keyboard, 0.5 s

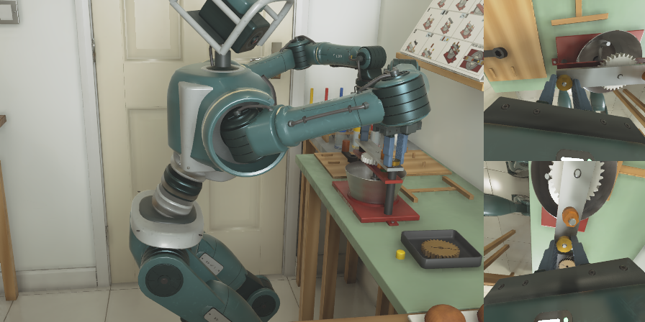R 367 425 1245, 0 100 0, 86 -1 50, 27. L 340 424 1453, 0 100 0, -17 0 -99, 30. Base. Camera 579, 0 33 94, 100 -1 0

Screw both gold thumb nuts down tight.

R> e14 x27 L> e14 x30
